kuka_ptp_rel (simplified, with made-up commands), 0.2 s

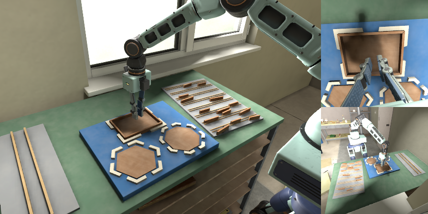R joints -6 60 22 70 -24 55 25, 619 196 85, 0 0 -100, 13 -99 0, 17. Torso joints 413. Base. Camera -1 645 620, 61 -57 -55, -66 -75 4

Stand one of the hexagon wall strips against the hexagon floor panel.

PTP_REL {A1 6.84, A2 -3.61, A3 1.17, A4 7.85, A5 -1.53, A6 -3.96, A7 -10.11}
